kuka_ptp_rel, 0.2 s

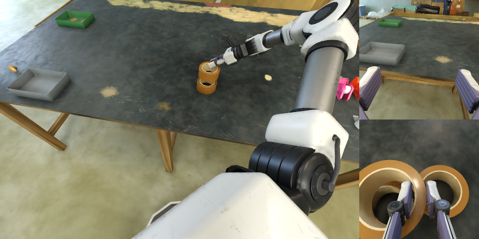R joints 130 59 75 27 -36 74, 612 -585 114, 65 38 -66, 51 -86 0, 19. L joints 144 57 121 100 -43 -3, 578 324 250, 80 -59 -7, -60 -80 -1, 96. Torso joints 716. Camera 113 -41 637, 47 -31 -83, -56 -83 0

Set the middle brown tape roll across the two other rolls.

R: PTP_REL {A1 -4.69, A2 -2.46, A3 -6.00, A4 4.59, A5 -4.45, A6 -1.18}
R: GRIP(0.0)
L: PTP_REL {A1 0.19, A2 0.26, A3 0.14, A4 -0.06, A5 0.22, A6 -0.14}
